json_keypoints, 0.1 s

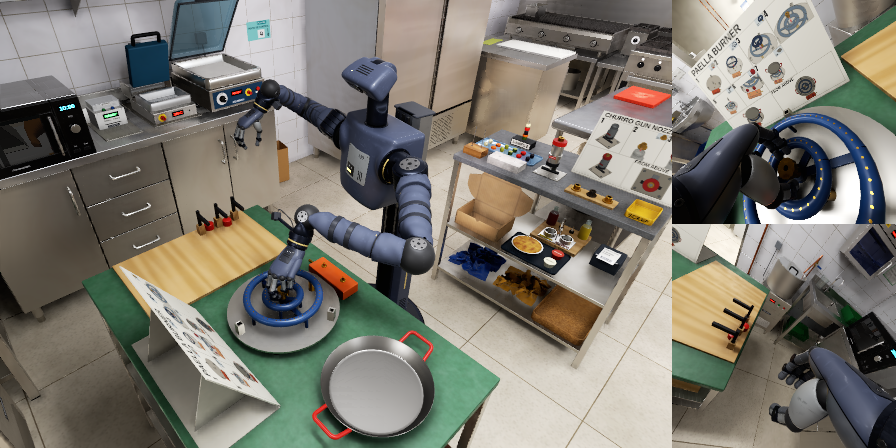R 361 -386 1098, 0 0 -100, 100 0 0, 36, tips 15 22 124, 21 72 125, 4 73 126, -13 73 122, -28 75 110. L 533 265 958, 0 0 -100, -91 -42 0, 36, tips 15 -21 124, 24 -73 125, 6 -72 125, -10 -40 66, -21 -39 60. Base. Camera 854 1087 1819, -42 -69 -59, -86 51 2
{"right": {"points": [361.2, -386.2, 1217.5, 333.2, -385.9, 1097.5, 389.1, -386.1, 1097.5], "thumb": [14.7, 21.5, 124.2], "index": [21.2, 72.3, 125.2], "middle": [3.6, 72.7, 125.5], "ring": [-12.9, 72.8, 121.8], "little": [-27.9, 74.6, 109.7]}, "left": {"points": [532.7, 264.8, 1077.9, 507.6, 252.8, 957.8, 558.7, 276.3, 957.9], "thumb": [15.4, -21.2, 124.0], "index": [24.1, -72.6, 124.8], "middle": [6.2, -72.3, 125.2], "ring": [-9.6, -40.2, 65.9], "little": [-21.4, -39.3, 59.6]}, "base": [0.0, 0.0, 0.000]}

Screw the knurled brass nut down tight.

{"right": {"points": [361.7, -386.8, 1217.2, 333.8, -386.4, 1097.2, 389.6, -386.6, 1097.2], "thumb": [14.6, 21.6, 124.2], "index": [21.2, 71.7, 125.2], "little": [-27.8, 74.8, 109.7]}, "left": {"points": [532.8, 263.7, 1077.7, 510.0, 247.7, 957.7, 556.5, 279.4, 957.8], "thumb": [15.6, -20.7, 124.0], "index": [24.1, -72.4, 124.8], "middle": [6.2, -71.9, 125.1], "ring": [-9.7, -40.3, 65.4], "little": [-20.8, -39.3, 59.2]}}
